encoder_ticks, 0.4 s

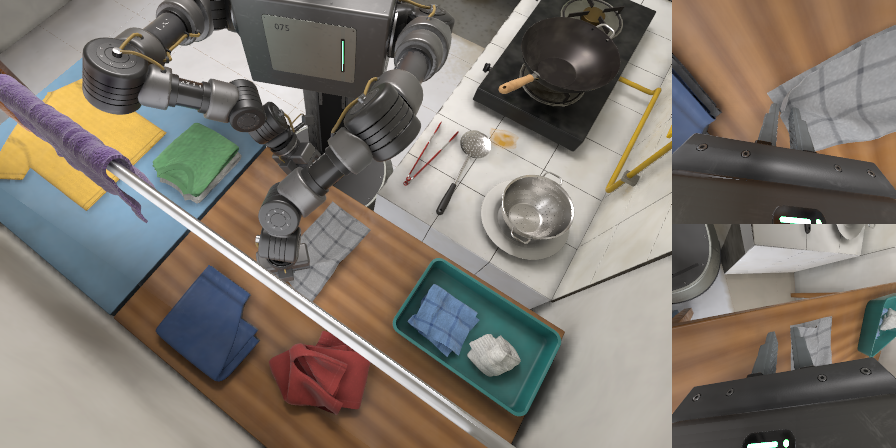R joints 112 7 -115 131 -33 -21 -140, 369 63 835, 13 56 -82, 19 80 58, 20. L joints 114 -5 -138 73 -41 34 -160, 617 40 807, 3 -7 -100, -42 90 -8, 16. Torso joints 576. Base. Camera 841 224 1751, -37 -9 -93, -22 98 -1
3321,2122,743,3542,1669,1806,452,20,3340,1990,473,2881,1587,2438,233,16,576,0,0,2048

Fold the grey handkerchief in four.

3321,2122,743,3542,1669,1806,452,20,3343,1963,488,2875,1577,2439,257,16,576,0,0,2048
